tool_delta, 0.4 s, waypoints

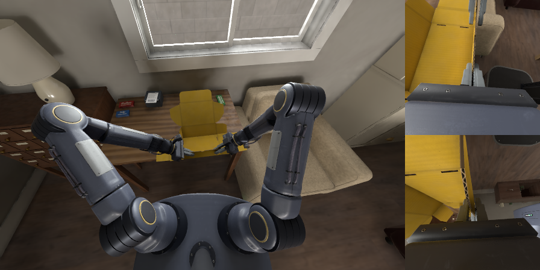R 80 682 375, -73 67 -9, 13 1 -99, 14. L -60 684 357, 74 67 10, 14 0 -99, 3. Base. Head 0 54. Camera 1504, 0 81 58, 100 0 0

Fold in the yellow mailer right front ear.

R501501457501499499500 L500500500500500500498 B500500500
